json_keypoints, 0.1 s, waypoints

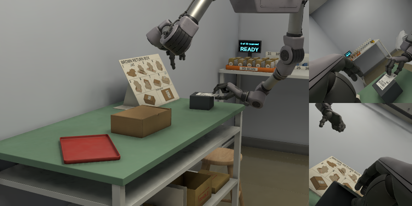R 411 -58 927, 68 61 -41, 31 27 91, 15, tips 15 32 125, 22 62 126, 5 62 125, -11 40 66, -27 38 60. L 368 214 1123, 20 -37 -91, -43 80 -42, 72, tips 15 -3 125, 24 -91 126, 5 -91 125, -11 -40 66, -27 -38 60. Base. Camera -1519 1366 1379, 86 -47 -21, -48 -88 0
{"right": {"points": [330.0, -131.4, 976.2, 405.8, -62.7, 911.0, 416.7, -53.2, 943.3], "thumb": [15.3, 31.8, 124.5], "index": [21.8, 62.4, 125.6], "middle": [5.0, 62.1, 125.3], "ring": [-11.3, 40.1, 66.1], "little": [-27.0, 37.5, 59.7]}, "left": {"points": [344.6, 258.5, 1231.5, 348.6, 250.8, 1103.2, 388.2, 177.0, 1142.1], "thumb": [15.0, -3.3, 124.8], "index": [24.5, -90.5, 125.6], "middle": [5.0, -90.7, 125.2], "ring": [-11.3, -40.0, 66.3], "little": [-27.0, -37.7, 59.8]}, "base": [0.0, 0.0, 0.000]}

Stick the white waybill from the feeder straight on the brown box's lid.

{"right": {"points": [329.5, -131.9, 977.4, 407.4, -61.4, 918.4, 413.6, -55.9, 936.5], "thumb": [15.3, 40.1, 124.6], "index": [20.4, 52.6, 125.8], "middle": [5.0, 54.2, 125.4], "ring": [-11.3, 40.2, 66.2], "little": [-27.0, 37.5, 60.4]}, "left": {"points": [344.7, 258.9, 1231.7, 348.7, 251.3, 1103.4, 388.3, 177.4, 1142.2], "thumb": [15.1, -3.1, 124.8], "index": [24.6, -91.2, 125.7], "middle": [5.0, -90.8, 125.2], "ring": [-11.3, -39.7, 66.6], "little": [-27.0, -38.4, 59.6]}, "base": [0.2, -0.3, -0.001]}
